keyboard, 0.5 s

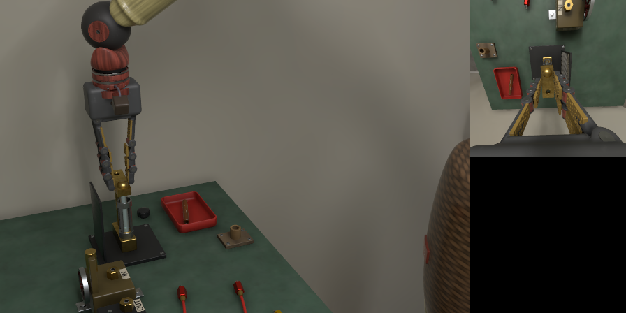R -209 499 1003, 1 100 0, -92 1 -40, 26. Camera 654, 1 42 91, 100 -1 0

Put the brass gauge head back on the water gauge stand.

> f18 w1 x8
